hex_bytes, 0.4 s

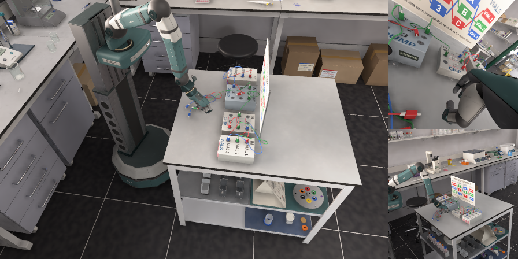R 3 1114 1085, 6 99 8, 78 0 -63, 11, tips 18 28 107, 18 65 108, 6 43 74. Base. Camera 1173, -4 76 65, 100 5 0

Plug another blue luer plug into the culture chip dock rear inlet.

96A6F086E817772646E4580080E800800800800800800800800800800
